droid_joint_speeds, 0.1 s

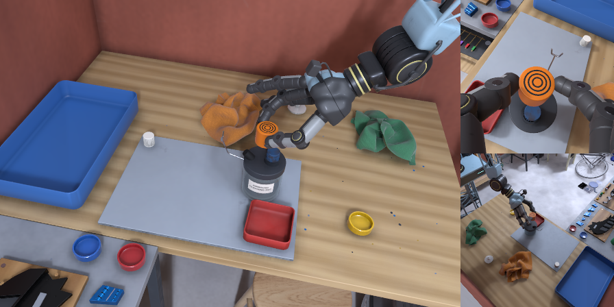R joints -13 28 -9 130 159 32 -84, 752 98 210, 76 21 -61, 35 -93 12, 39, tips 0 -33 176, 30 99 175, 0 30 178, -30 99 175. Torso joints 531. Camera 745 750 749, 10 -71 -69, -98 -19 6

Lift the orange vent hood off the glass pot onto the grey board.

[-0.47, 0.23, -0.34, -0.50, -0.06, -0.25, 0.42, 0.84, 0.000, 0.000, 0.000, 0.000, 0.000, 0.000, 0.000, 0.000, 0.000, 0.000, 0.000, 0.000, -0.008]
